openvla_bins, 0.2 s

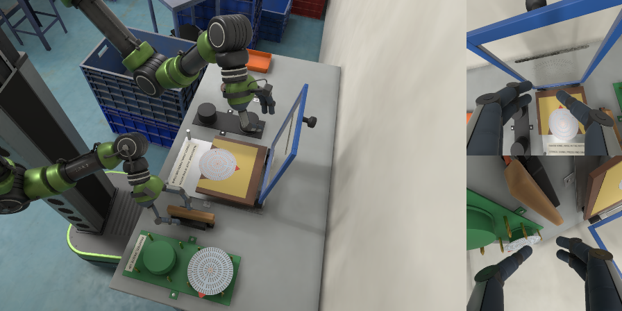R -149 166 867, 73 60 31, 58 -80 17, 37, tips 0 -28 145, 12 27 146, -12 26 146. L 78 -98 793, 52 47 71, -43 87 -26, 37, tips 0 28 145, 12 -27 147, -12 -27 146. Base. Camera 1761, 3 -54 -84

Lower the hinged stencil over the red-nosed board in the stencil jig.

124 124 135 119 105 117 75 128 128 128 128 128 128 128 128 128 148 118 97 111 107 122 76 128 128 128 128 128 128 128 128 128 128 128 128
